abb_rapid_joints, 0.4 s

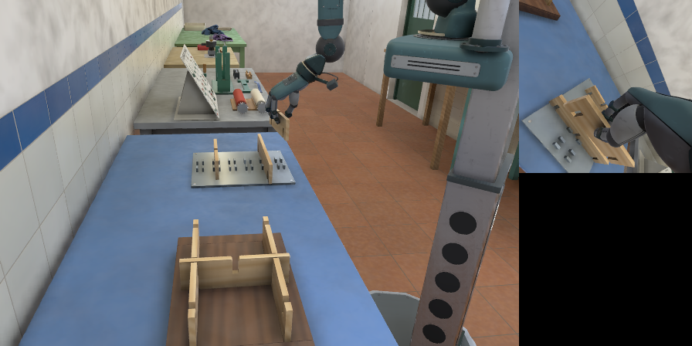R joints -25 45 140 -45 -27, 420 168 170, 21 -20 -96, 69 73 0, 5, tips 15 36 124, 22 56 125, 4 56 126. Torso joints 839. Base. Camera -184 1141 507, 52 -75 -41, -82 -58 2
MoveAbsJ [-25.3,44.7,139.8,-44.8,-27.1], vmax, fine, tool0;
g_MoveTo 5.0;
Set_thumb [15.2,35.9,124.0];
Set_index [21.9,55.5,125.0];
Set_middle [4.0,56.3,125.5];
Set_torso [838.9];
Set_base [0.0,0.0,0.0];

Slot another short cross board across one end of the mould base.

MoveAbsJ [-38.6,43.3,138.0,-41.5,-27.2], vmax, fine, tool0;
g_MoveTo 0.0;
Set_thumb [16.8,51.1,118.3];
Set_index [20.7,45.2,121.0];
Set_middle [4.3,51.2,122.9];
Set_base [-0.3,0.0,0.0];
